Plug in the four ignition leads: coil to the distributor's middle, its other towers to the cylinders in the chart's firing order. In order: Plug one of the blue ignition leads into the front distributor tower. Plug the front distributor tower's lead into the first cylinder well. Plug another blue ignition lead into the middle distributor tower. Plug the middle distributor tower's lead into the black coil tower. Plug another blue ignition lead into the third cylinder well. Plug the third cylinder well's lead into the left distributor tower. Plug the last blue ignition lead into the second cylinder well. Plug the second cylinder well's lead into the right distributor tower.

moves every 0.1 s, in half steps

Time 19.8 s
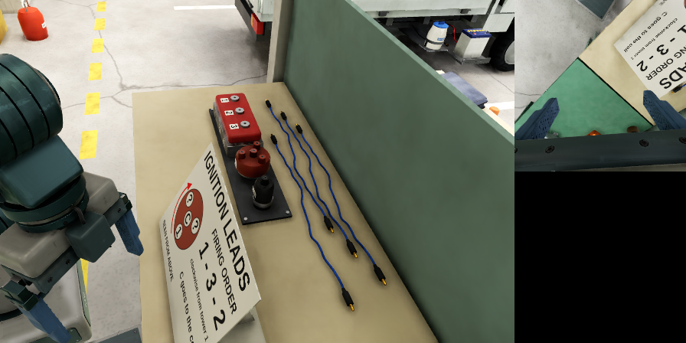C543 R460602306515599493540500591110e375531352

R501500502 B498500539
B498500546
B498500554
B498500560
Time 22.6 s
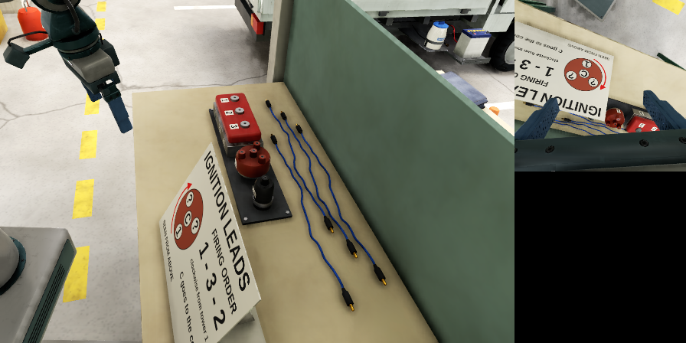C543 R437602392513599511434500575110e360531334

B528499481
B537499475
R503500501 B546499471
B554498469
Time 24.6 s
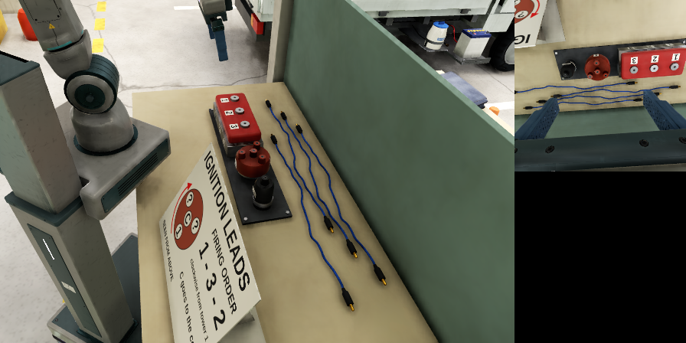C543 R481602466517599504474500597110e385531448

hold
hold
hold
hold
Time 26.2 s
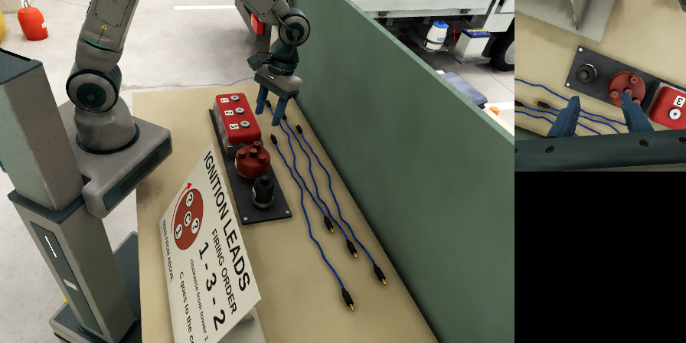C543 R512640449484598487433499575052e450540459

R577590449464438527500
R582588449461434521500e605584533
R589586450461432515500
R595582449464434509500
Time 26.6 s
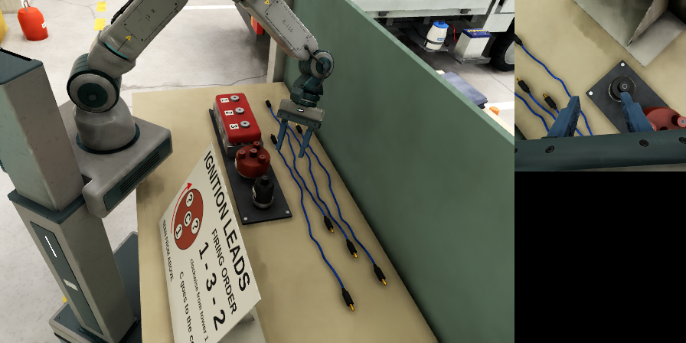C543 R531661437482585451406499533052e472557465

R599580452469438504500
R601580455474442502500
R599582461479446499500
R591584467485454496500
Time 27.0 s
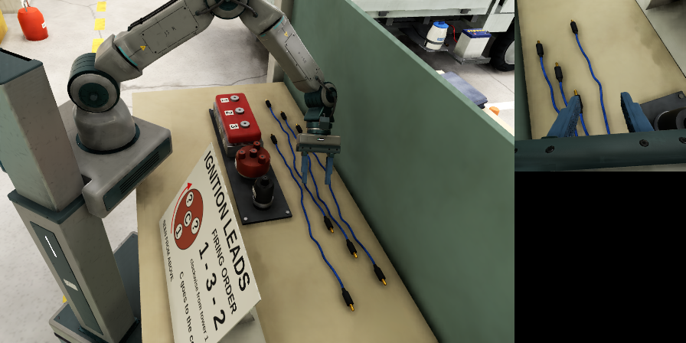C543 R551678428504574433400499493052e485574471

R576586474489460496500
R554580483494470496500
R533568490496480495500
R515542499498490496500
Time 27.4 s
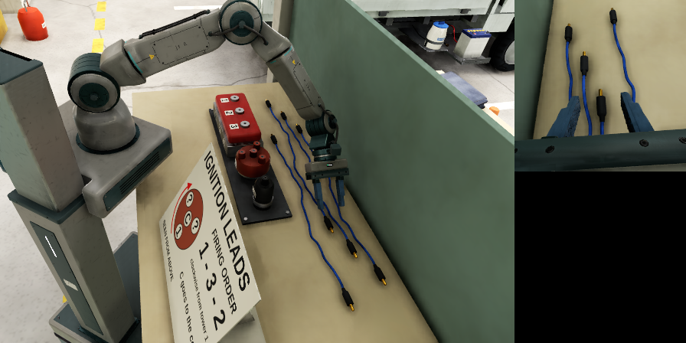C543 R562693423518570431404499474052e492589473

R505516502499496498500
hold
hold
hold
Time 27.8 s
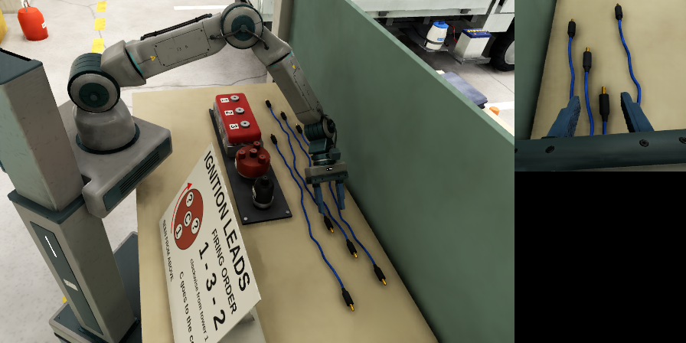C543 R563697423521569431404500471052e493591474

R499520489500504500473
R498542479500506500500
R498552479500506500500
R499544489
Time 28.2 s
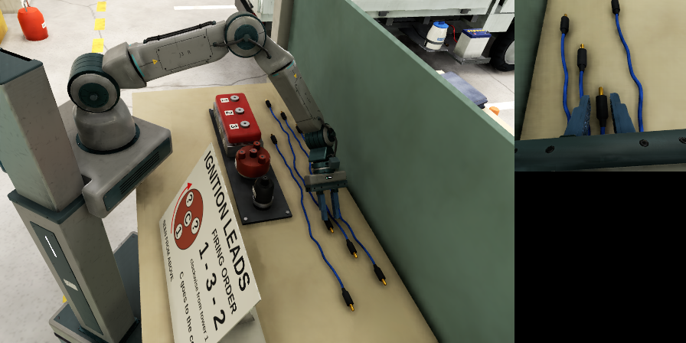C543 R563703420518569430403500474025e495597472

R499532498
R500522500
R500512500
hold
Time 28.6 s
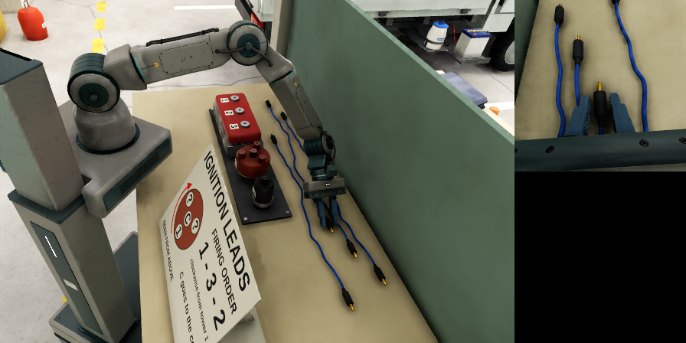C543 R563708420518569430403500474025e496601473

hold
R500502500500500500475
hold
hold
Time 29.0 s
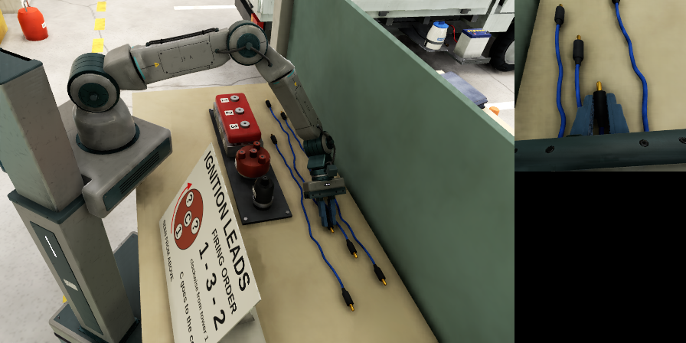C543 R563708420519569430403500474016e496601473

hold
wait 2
R497468504505498502500
R495434507513496505500
R486400511526492507500
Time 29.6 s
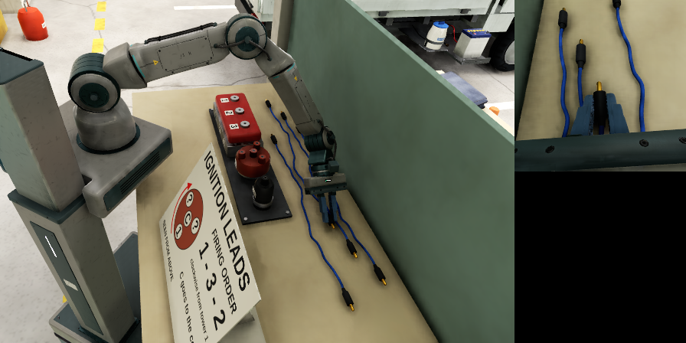C543 R563702421519572433404500473016e494594471

R477392516534490510500
R470384526540488514500
R462386532545486518500
R454388538548484521500
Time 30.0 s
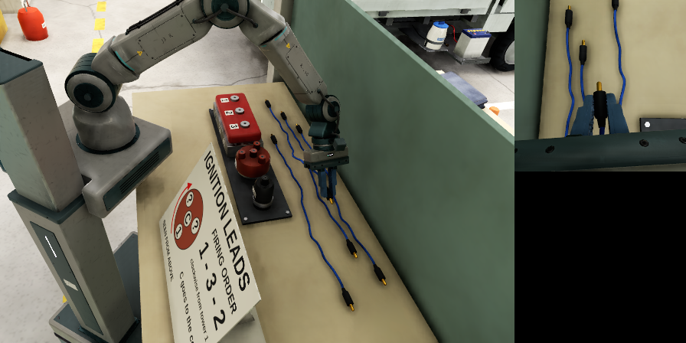C543 R557680426516588456407500465016e483568453

R447392542551482522500
R437400549552482524500
R427410556551480526500
R412426565549480527500
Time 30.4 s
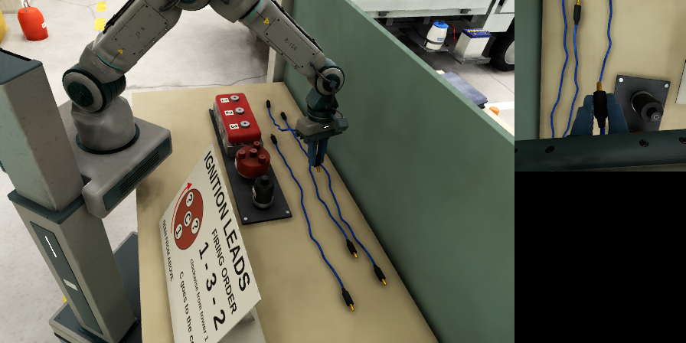C543 R544659435505599490412500453016e468554436

R401440571548480530500e445470447
R392460575546480531500
R388478577544480532500
R387504578543478533500
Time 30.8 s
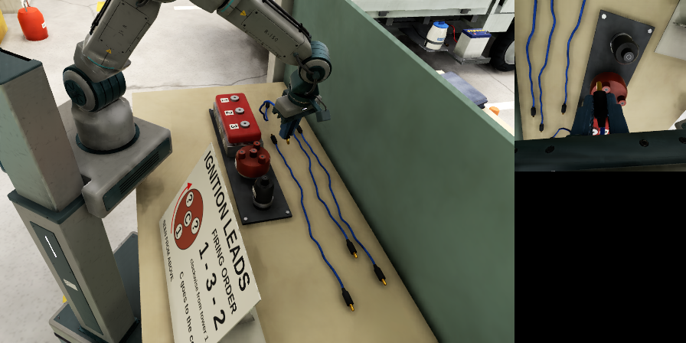C543 R523651450485597520420500440016e458549427

R388522572541476533500
R403546561540474536500
R419564548535476536500
R442574533528480531500
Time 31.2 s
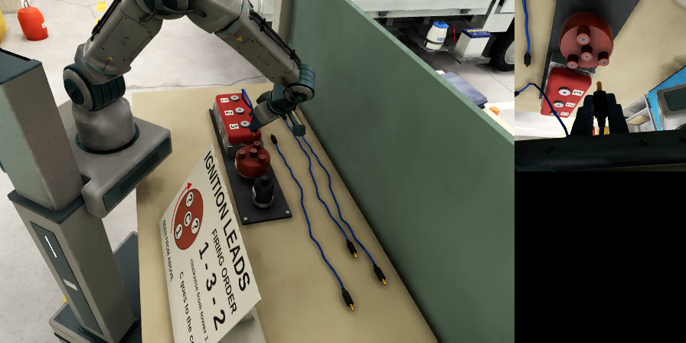C543 R503659463458582540431500427016e463556420

R463572520519486522500
R482560509511490513500
R493546504506494508500
R498526501
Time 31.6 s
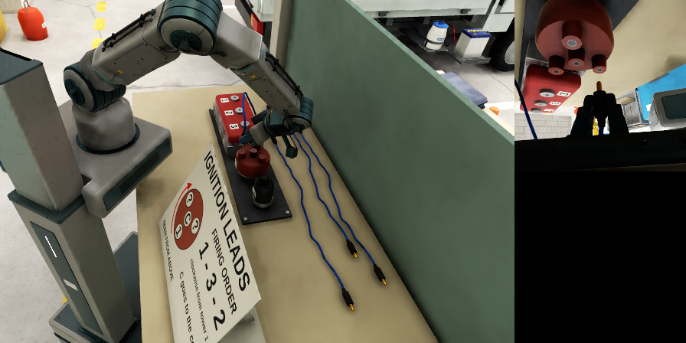C543 R499672465446572543437500422016e473568415

hold
hold
hold
hold
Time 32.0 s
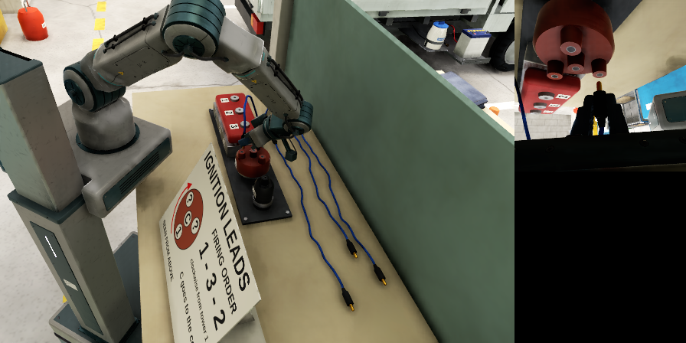C543 R498673465445572544437500422016e473569415

R496504502
R492508502
R494510501
R498510501
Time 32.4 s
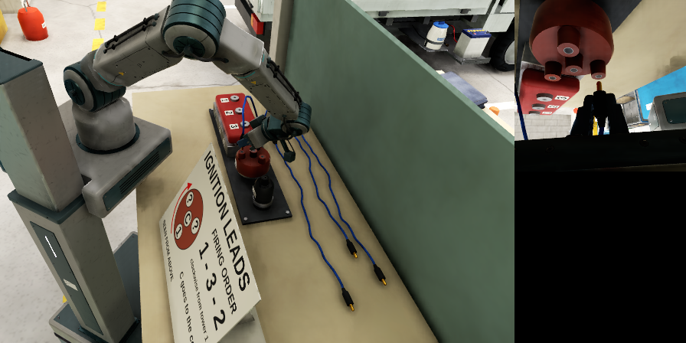C543 R498674466445571544437500422016e474569415

R500512500
R500512500
R500512500
R498510501
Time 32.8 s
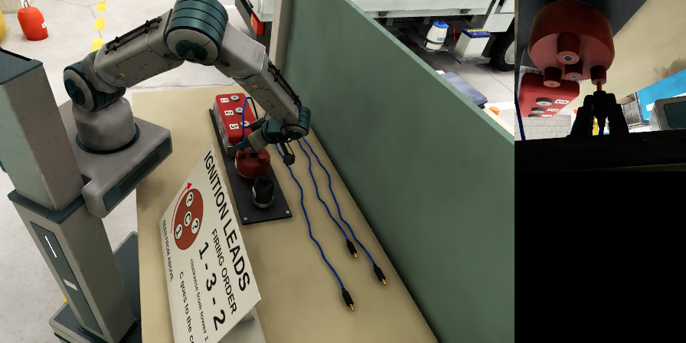C543 R498677466445571544437500422016e475571415

R498508501
R500504500
hold
hold
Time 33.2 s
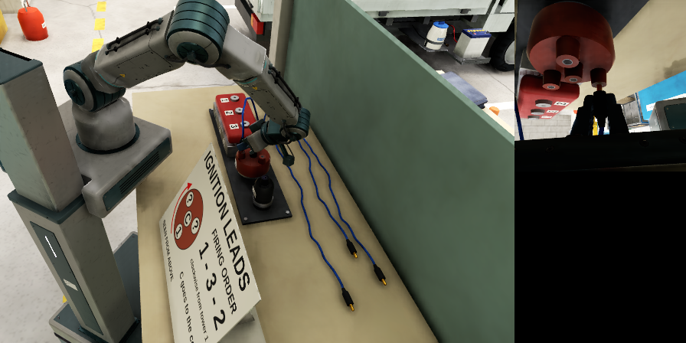C543 R497677466445571544437500422016e475571414

R500508500
R500516500
R500520500
R500520500
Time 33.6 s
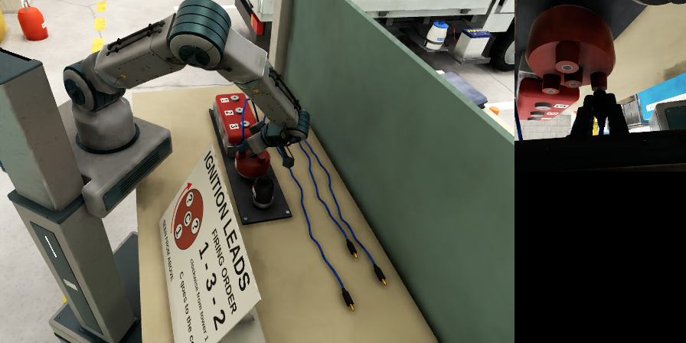C543 R497679466445571544437500422016e476573414

R500520500
R500518500
hold
hold
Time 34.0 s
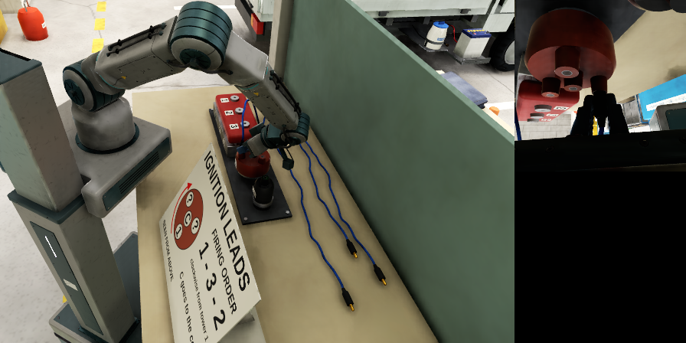C543 R497680466445571544437500422016e477574414

R500506500
R500500500
R500498500
hold
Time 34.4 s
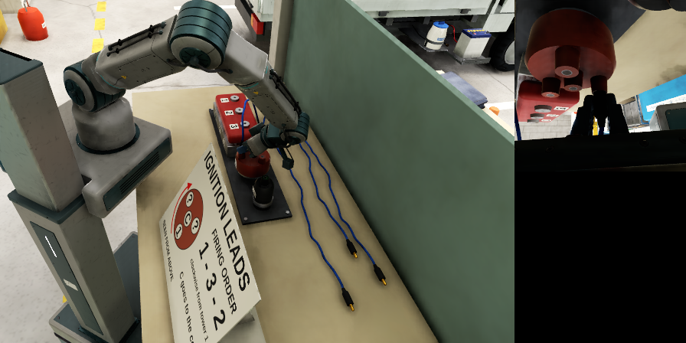C543 R497680466445571544437500422016e476573414

hold
R500498500500500500514
R500498500500500500509
R500500500
hold
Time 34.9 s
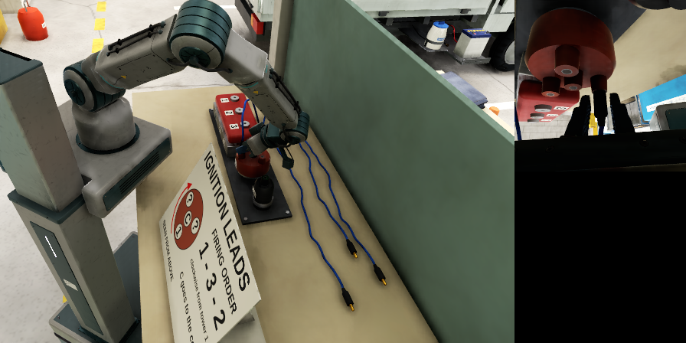C543 R497680466445571544437500422025e476573414

hold
hold
R521476488498506496500
R545456478495518494500
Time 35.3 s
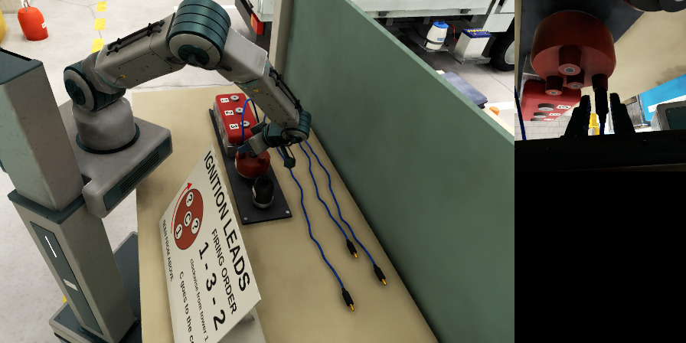C543 R500677464448573545435500424025e476572414

R565456486487540486500
R570476506478560482500
R569494522471570481500
R562504532467572483527
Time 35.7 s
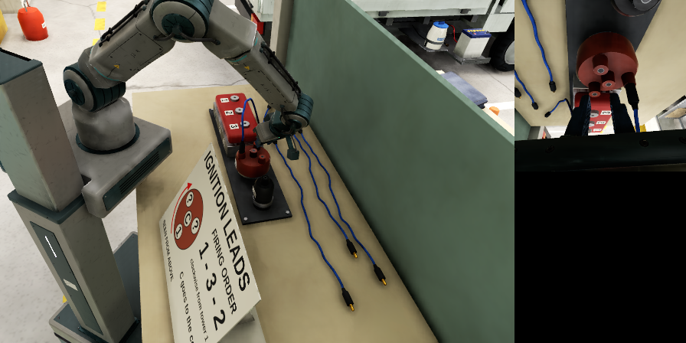C543 R514673466477585547410499457025e469562418

R556512537465574488500
R550514542464574491500
R543516543464574495500
R536516547464574500500
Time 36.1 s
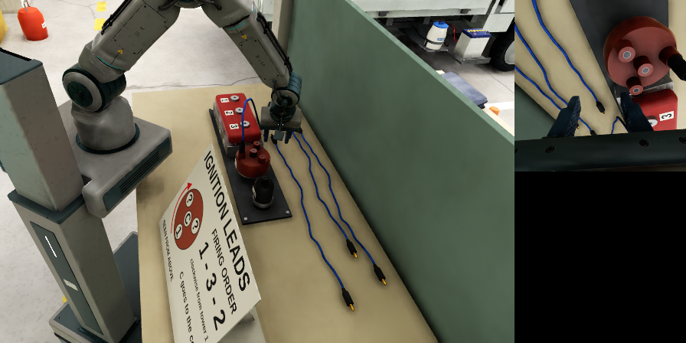C543 R524676474502595530400499509052e468554437

R529516550465574506500
R523516556467574510500
R515516562469574513500
R507516565470576517500
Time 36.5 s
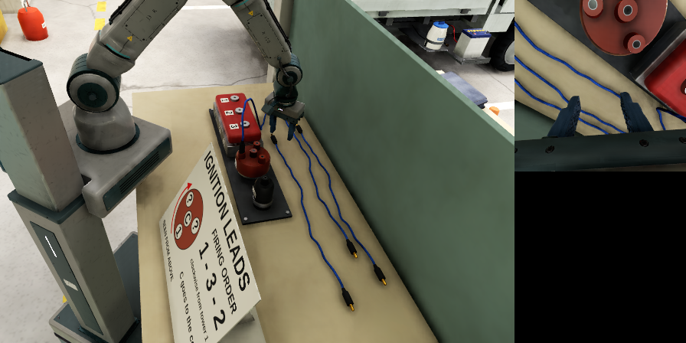C543 R528679486504600506419499558052e469554466

R501518571473576522500
R494518574478576524500
R489516579483576524500
R485514583485578525500
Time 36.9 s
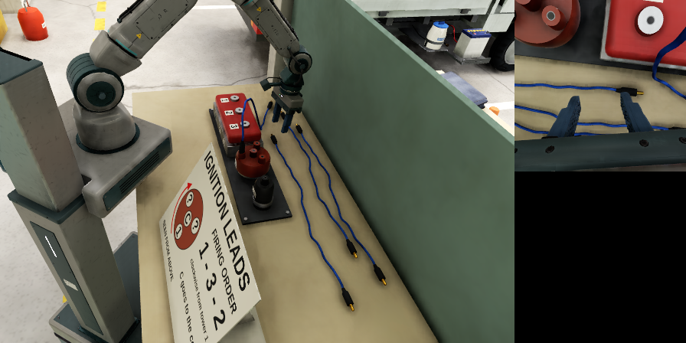C543 R527682499489599495455499589052e471564488

R484514590491578527500
R481516594496578529500
R482514596501578529500
R481512598502578528500
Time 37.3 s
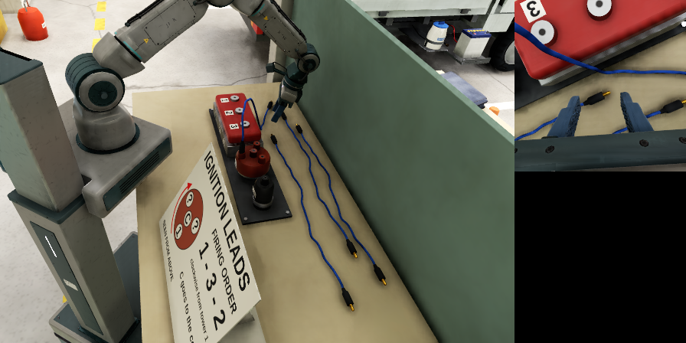C543 R523685521466594505516500599052e475576498

R483510602508578525500
R487508605511578523500
R490506603515578522500
R495504605519578520500
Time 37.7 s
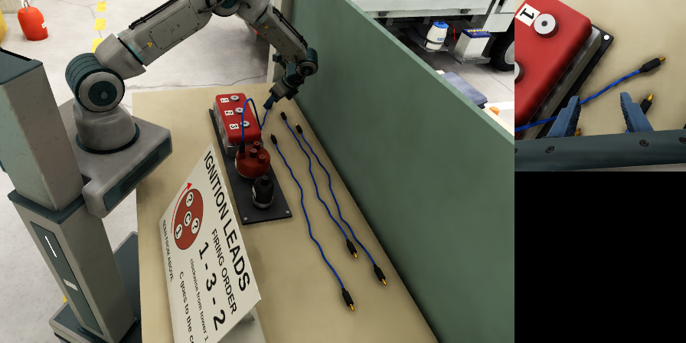C543 R521687543461586533565500576052e478583500

R501504602520580517500
R505506598522580514500
R510514589522576509500
R514524578521572507500
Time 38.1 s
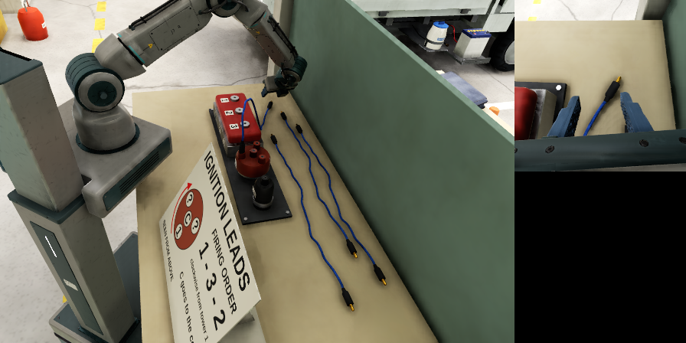C543 R522689562479576562595500532052e478582499

R514540556520560504500
R510550531514546502500
R505536511508526498500
R503514501
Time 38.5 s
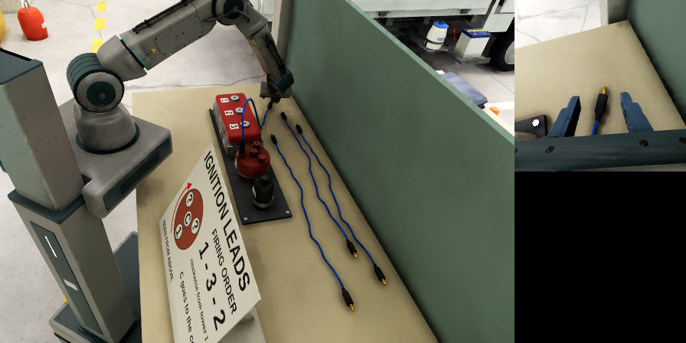C543 R524696569496569572600500505052e481586497

hold
R499500498500500500500
R500504500500500500480
R498522510500504500500
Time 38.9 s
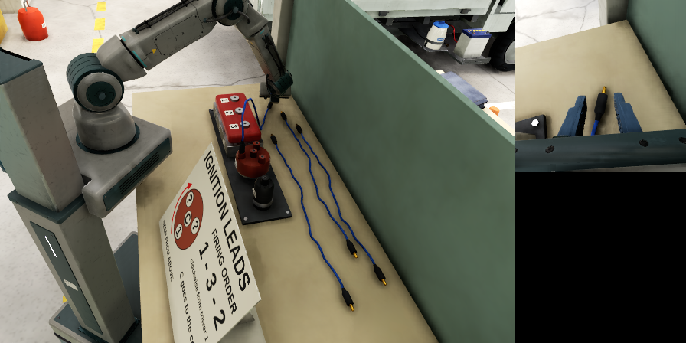C543 R524697569497569572600500505031e481586497

R498540519500506500500
R495548518500506500500
R498544510
R499532503500502500500
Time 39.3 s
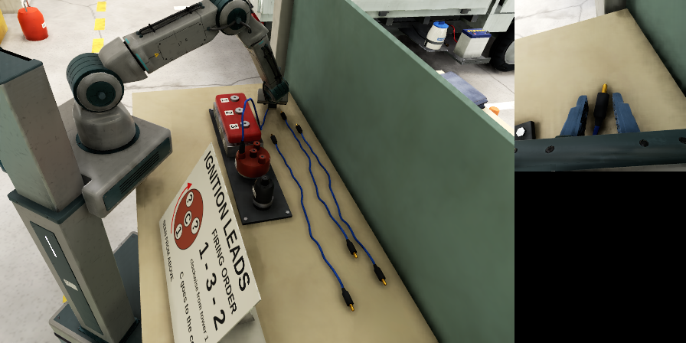C543 R523706572499569572600500501032e483593499

R500522500
R500512500
hold
hold
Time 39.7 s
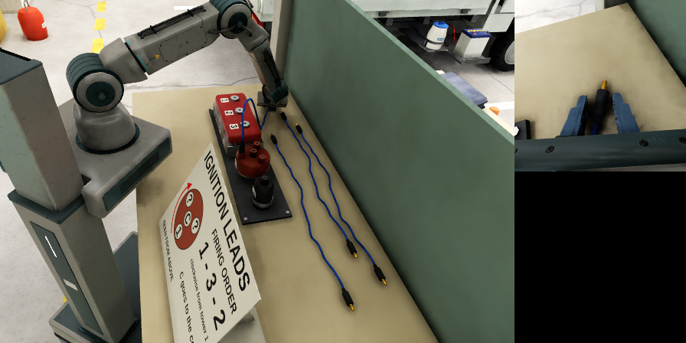C543 R523708572499569572600500501031e484595499

R500500500500500500469
hold
hold
hold
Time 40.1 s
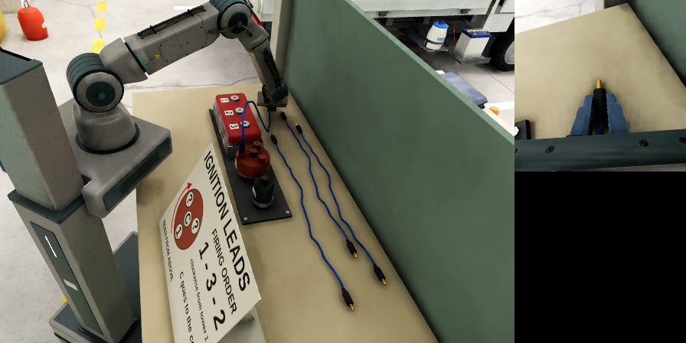C543 R523708572499569572600500501016e484595499

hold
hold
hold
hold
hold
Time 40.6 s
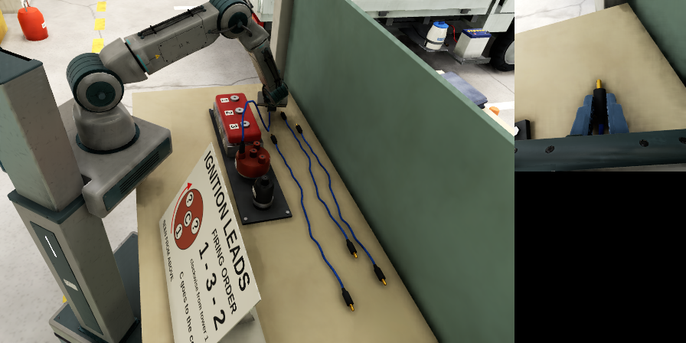C543 R523708572499569572600500501016e484595499

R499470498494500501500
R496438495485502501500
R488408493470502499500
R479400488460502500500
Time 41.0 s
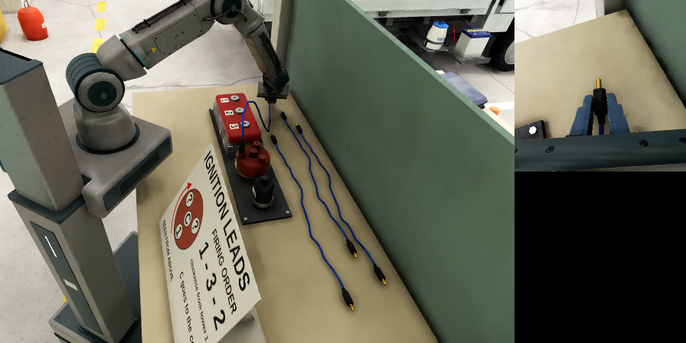C543 R522698571500576565600500500017e477584502

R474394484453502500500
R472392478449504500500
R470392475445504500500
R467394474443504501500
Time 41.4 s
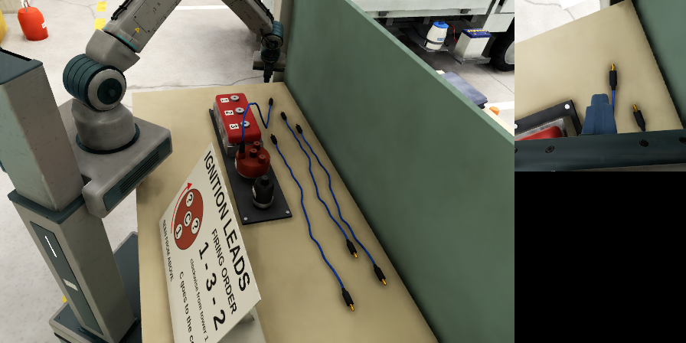C543 R516676567500593536600500498000e454568514

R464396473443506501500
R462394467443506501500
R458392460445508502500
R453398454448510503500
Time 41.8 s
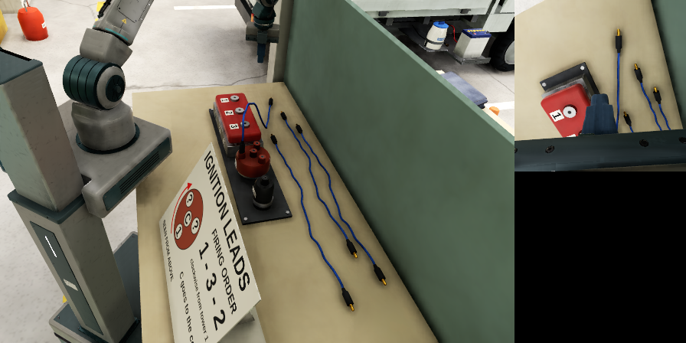C543 R508654560500600498600500494000e437564520

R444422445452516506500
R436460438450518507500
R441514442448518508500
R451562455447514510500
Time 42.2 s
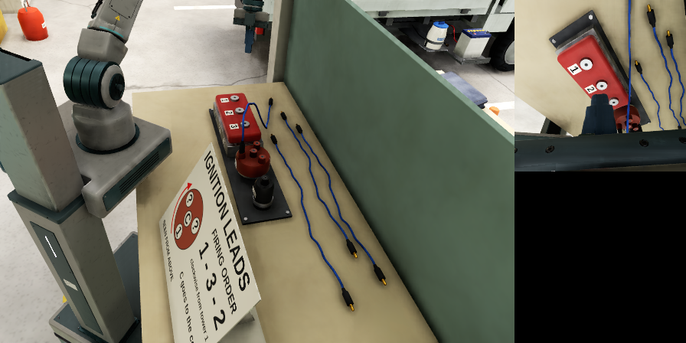C543 R496645549494594466598500482000e429565524

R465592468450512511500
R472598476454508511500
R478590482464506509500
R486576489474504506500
